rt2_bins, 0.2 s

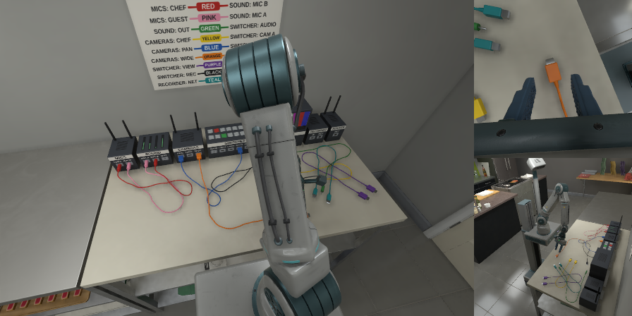R 319 -169 75, -14 -40 -90, -95 32 0, 43. Base. Camera 1 134 738, 66 -13 -74, -20 -98 0

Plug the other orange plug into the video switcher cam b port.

0 127 127 122 129 130 128 165 128 128 128
